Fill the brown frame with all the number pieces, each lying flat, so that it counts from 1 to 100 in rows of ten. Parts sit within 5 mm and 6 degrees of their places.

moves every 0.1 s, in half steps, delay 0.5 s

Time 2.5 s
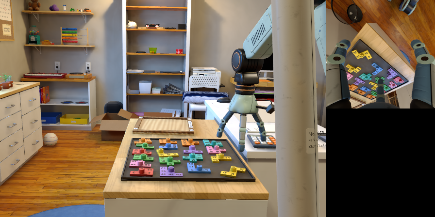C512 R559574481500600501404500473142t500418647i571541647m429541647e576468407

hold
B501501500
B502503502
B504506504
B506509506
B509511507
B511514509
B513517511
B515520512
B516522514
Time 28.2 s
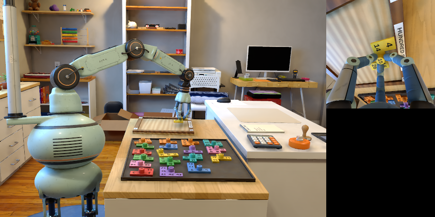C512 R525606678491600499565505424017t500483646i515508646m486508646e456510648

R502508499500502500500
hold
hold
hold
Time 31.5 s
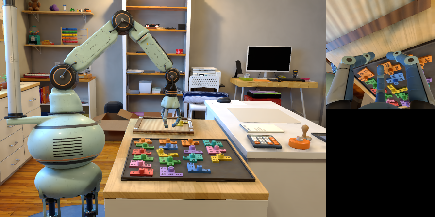C512 R503601614496600500557503418033t500475647i521512646m479512646e446476620

R467500401497506499500
R467500401
R465500401500504500500
R467500401499504498500
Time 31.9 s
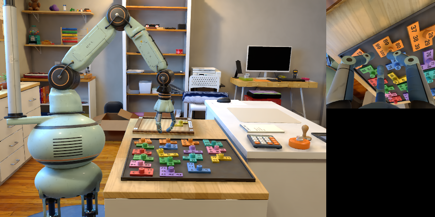C512 R495601592497600501555502416033t500475647i521512646m479512646e444472608

R467502401499504498500
R468504404497504499500
R469506410497504499500
R474510424499504498500
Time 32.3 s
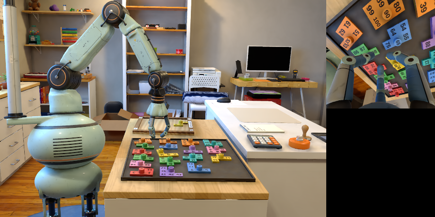C512 R488601570498600501552502414033t500475647i521512646m479512646e442470595

R482516444
R489516468498502501500
R496508487
hold
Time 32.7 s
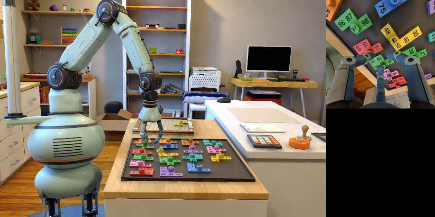C512 R480602549500600500549500413033t500475647i521512646m479512646e439470582

hold
hold
R498518496t500503499i498499499m502499499
R496534496t500506498i494497498m506497498
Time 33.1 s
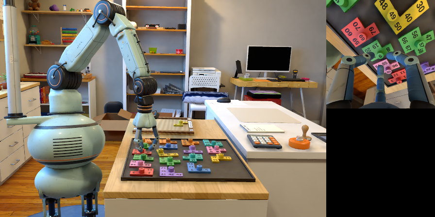C512 R478604541500600500548500412033t500475647i521512646m479512646e439472576

R496538496t500505500i497498500m503498500
R497532499i498499501m502499501
R500518500t500502501i499499501m501499501
Rt500504501i497498501m503498501
Rt500504500i496498500m503498500
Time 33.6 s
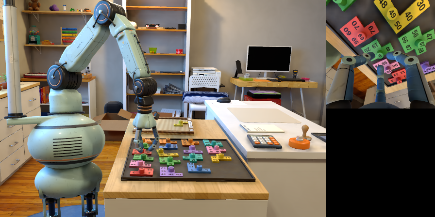C512 R477607541500600500548500412031t500477646i521512646m480512646e441474574

R500498500t500505500i496498500m504498500
R500488500t500500499i499500500m504498500
R500474500t500502499i497498499m503499499
R500464500t500506497i493495496m506496496
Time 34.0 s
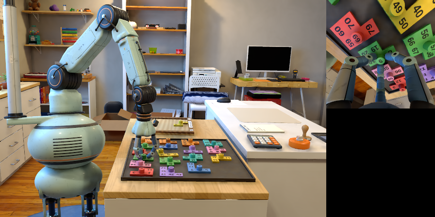C512 R477612540500600500548500412023t500481646i517510646m483510646e443477573

R502458504500498500500t500506498m505497497
R508464516500494500500i494496497
R517474534500486500500i494497497
R527484556500478500500
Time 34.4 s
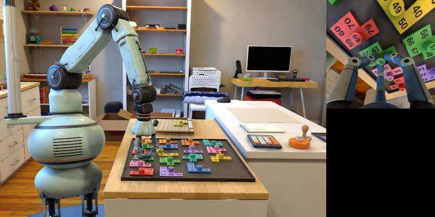C512 R477610540500600500548500412018t500484647i516509647m485508647e441475574

R536490574500470500500
R541496587500466500500
R543498592502462499500
R547500595502460499500
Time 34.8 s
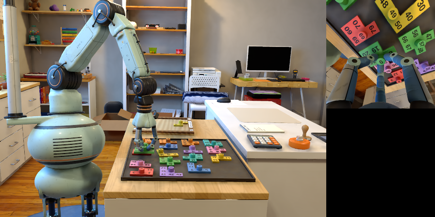C512 R478603543500600500551500414016t500485647i515509646m486508646e438470578

R547500595501462502500i494495497m506497497
R548500597501462502500t500506497i493495496m507496496
R544502594502462499500
R544502594502462499500i492495496m507496496
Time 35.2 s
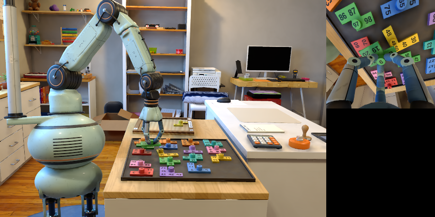C512 R486601559500600499569499428016t500485647i515509646m485508646e441470591

R546500593502462499500
R547500595502460499500
R547500595502462499500
R546500593502462499500
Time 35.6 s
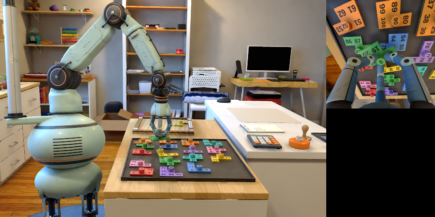C512 R497601580499600499587500451016t500485646i515509646m486508646e445472603

R546500593502462499500
R546500593502462499500
R547500595502462499500
R547500595502462499500
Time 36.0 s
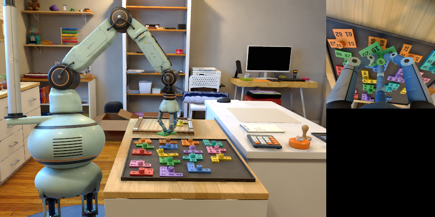C512 R507601601500600499598500479016t500485646i515509646m486508646e448477615

R546502593502462499500
R543504588502464499500
R540508581500466500500
R530512561500474500500
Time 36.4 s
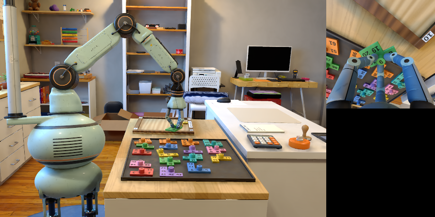C512 R517601622500600499600500508016t500485646i515509646m486508646e451483624

R520514541502482499500
R511508522
R504504507
hold
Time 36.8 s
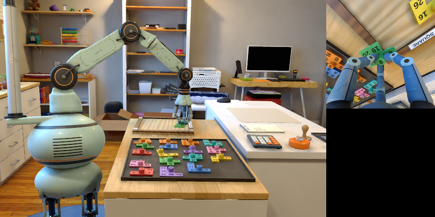C512 R527601642500600500594500535016t500485646i515509646m486508646e455493633

hold
hold
hold
R499498498
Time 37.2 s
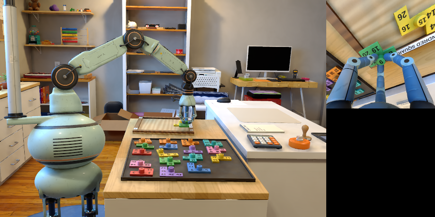C512 R531604650500600500589500545016t500485646i515509646m486508646e457498635

hold
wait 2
R501510502500498504500
R500518504500498509500
R499522503
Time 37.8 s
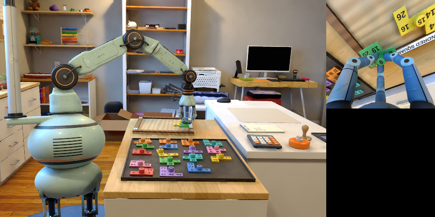C512 R531603650500600500589500545016t500485646i515509646m486508646e457497635

R500520500
R500516500
R500514500
R502512499500498500500
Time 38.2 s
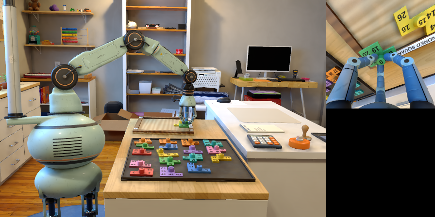C512 R531605650497600500589503546016t500485646i515509646m486508646e458500635

R503512496
hold
hold
hold
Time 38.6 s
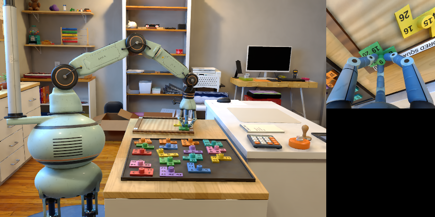C512 R531609650496600500589503546016t500485646i515509646m486508646e460503635

Rt500503499i496497498m503498499
Rt500499500i499500500m500500501
Rt500498500i502501500m498501500
Rt500496500i503502500m496502500
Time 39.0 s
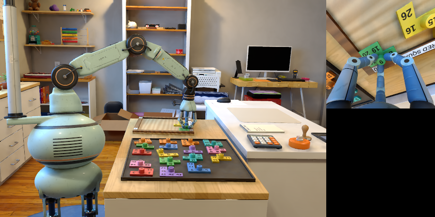C512 R531611650496600500588503547018t500484647i516509647m486508646e460504635

Ri503502500
hold
Ri502501500m498501500
Ri502501500
R500490500
R500470500
R500460491t500495500i502501500m498502500
R500464473500504500500i502501500m497502501
R500474446500506500500
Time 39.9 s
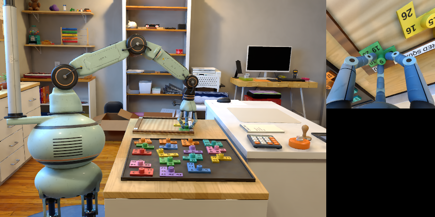C512 R531611650496600500588503547025t500480647i519511646m482510646e460504635

R501480421499508498500
R500488404499510498500
R500496395499512498500
R499500389499512498500
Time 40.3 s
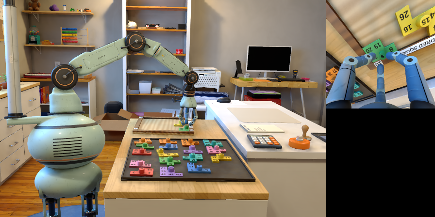C512 R531604647496600500589503546030t500477647i521512646m480512646e458499633

R499502389499512498500
R500504391499512498500
R500508400499512498500
R501512415499510498500
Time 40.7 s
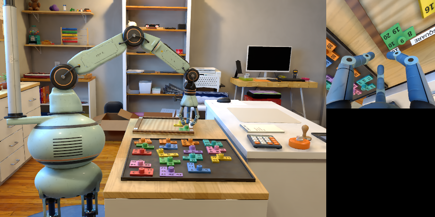C512 R531601627498600500592502539033t500475647i522512646m479512647e458493624

R500516437499506498500
R498516461497504499500
R499510485
hold
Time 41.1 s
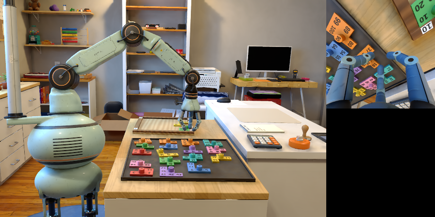C512 R531602604499600501595500531033t500475647i522512646m479512647e460491612

R501500502500500500500
hold
R503508501t500502499i497499499m503498499
R505520502500498500500t500506498i493496497m507496497
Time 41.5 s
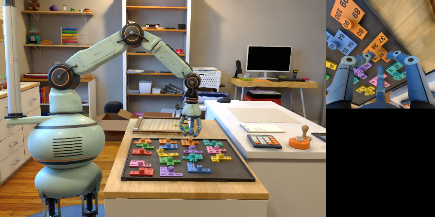C512 R531605594500600500596500527033t500475647i522512646m479512647e461492607

R506530504t500505500i496498500m504497500
R504534503500498500500
R500526500t500502501i499500502m501499502
Rt500499501i497499501m503498501
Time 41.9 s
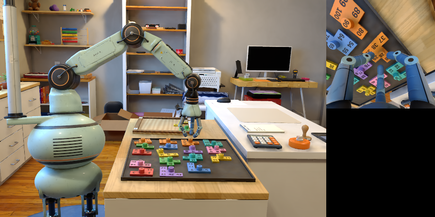C512 R531605595500600500596500527032t500476646i521512646m479512647e461493607

R498502501t500498500i496498500m504498500
Ri496497500m505497500
R500494500i496497500m505497500
R500482500i500499500m501500499
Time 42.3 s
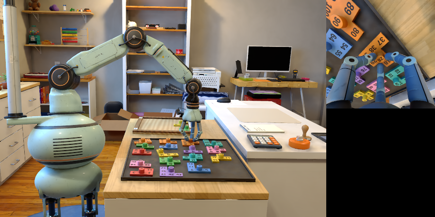C512 R532612595500600500596500529022t500481646i517510646m483509647e463497607

R500468500t500504499i496498498m505498497
R500460500t500508497i492496495m508496495
R498462510
R494472525i493495496
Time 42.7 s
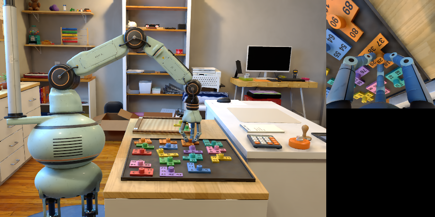C512 R532611595500600500596500529018t500478647i514508647m487507647e463496607

R490480547500502500500
R484488572
R481492588500504500500
R479498597
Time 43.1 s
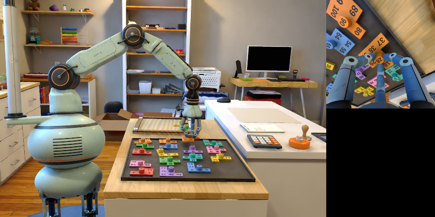C512 R531604596500600500596500529016t500480646i512508646m489507646e461492608

R476500601500504500500
R475500604
R477500603501504502500
R477502603m506495497
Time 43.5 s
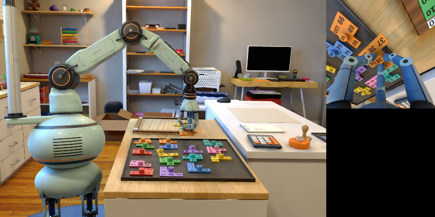C512 R528601610500600500596500527016t500480646i513508646m489507646e457488616

R478502600502502499500
R479504593502504499500
R483508578
R488514557
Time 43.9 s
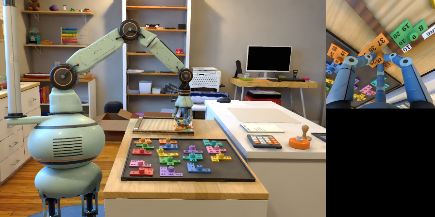C512 R523601633500600499597500524016t500480646i513508646m489507646e453487628

R493512535
R496506515
hold
hold
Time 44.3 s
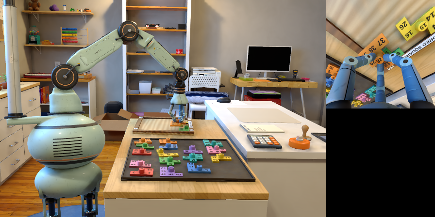C512 R519602653500600500598500522016t500480646i513508646m489506646e450489638

hold
R501500502499494512500
R502500504497490521500
R504508503497492517500
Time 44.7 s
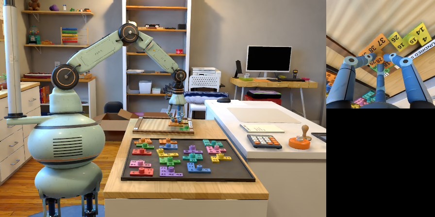C512 R518604658500600500598500522016t500480646i513508646m489506646e449490640

R502516499
R499518498t500507497i495494496
R500516500
R500516500
R500514500
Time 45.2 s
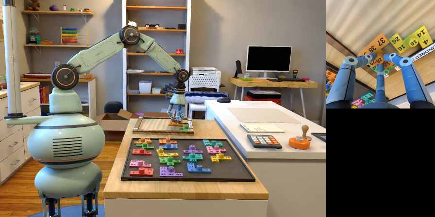C512 R518604658491600499596509526016t500480646i513508646m489506646e453496640

R502512499
R504512498500502500500
hold
hold
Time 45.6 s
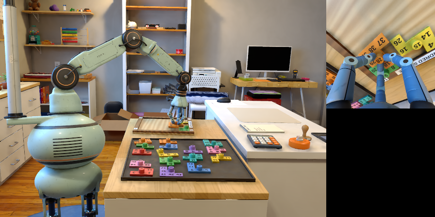C512 R518608658489599498596511527016t500480646i513507646m489506646e454498641

R500500500
hold
Rt500505498i495496498m504497498
Rt500502499i498499499m501499499
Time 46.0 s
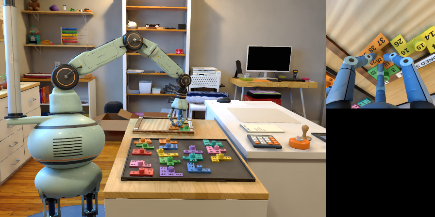C512 R518610658489599498596511526016t500480646i513507646m489506646e455500641

Rt500499500i501500500m499501500
Rt500497500i503501500m497502500
Rt500497500i503501500
Rm498501500
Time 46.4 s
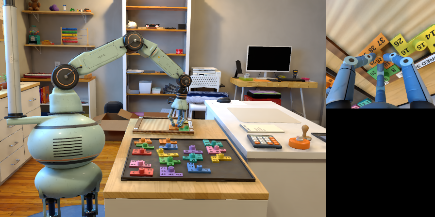C512 R519610658489599498596511526016t500480646i513507646m489506646e455500641

R500496500t500501500i502502500m495503500
R500480500t500503500
R499462498t500499500i504503500m493504500
R496460482499502498500i504503500
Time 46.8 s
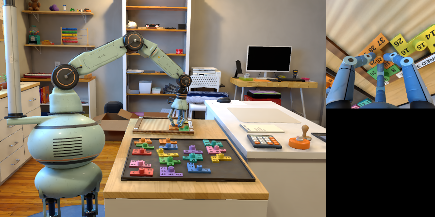C512 R519610658489599498596511526020t500477646i515508646m487508646e455500641

R490468462499504498500
R485478438499506498500
R481484420499508498500
R476492407499510498500
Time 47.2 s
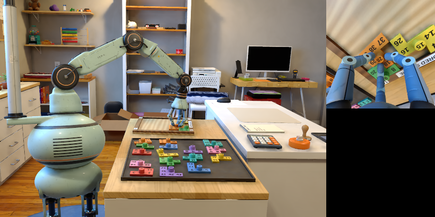C512 R519607658489599499596511526025t500478646i517510646m483510646e454497640

R473498400498510496500
R472500398498510496500
R472498398498510496500
R474500397498512496500
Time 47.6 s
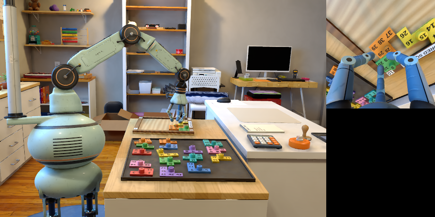C512 R516601648491600498597509523033t500476646i521512646m479512646e451488634

R473500395498512496500
R474500397496510497500
R472500398496510497500
R471500396496510497500
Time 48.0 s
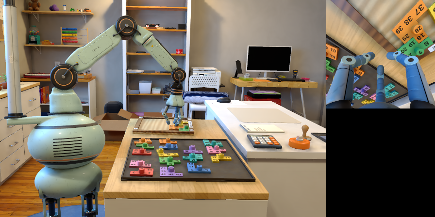C512 R510601626494600499599506515033t500475646i521513646m478513646e448480624

R474500397496510497500
R475500399498512496500
R472500398498512496500
R473498395496510497500
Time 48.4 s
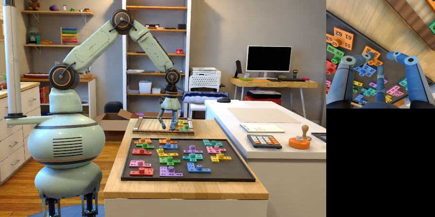C512 R504601603496600498600504507033t500475646i521513646m478513646e447475613

R474500397496510497500
R475500399496512497500
R473500400496512497500
R474500397496510497500
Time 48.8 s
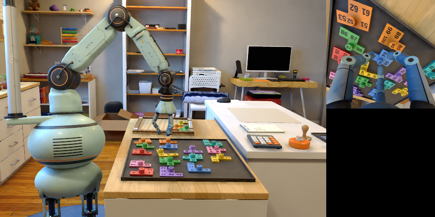C512 R498601580499600498600501498033t500475646i521513646m478513646e445473601

R474500397496510497500
R474500397496510497500
R472500398496510497500
R473502400496512497500
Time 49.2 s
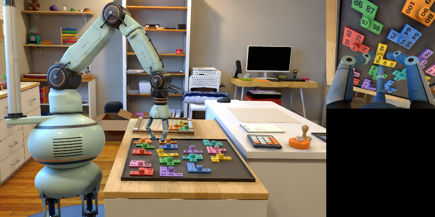C512 R492600558501600496599499490033t500475646i521513646m478513646e443472588

R476504401496512497500
R477506404496510497500
R477508413496508497500
R482514431496508497500
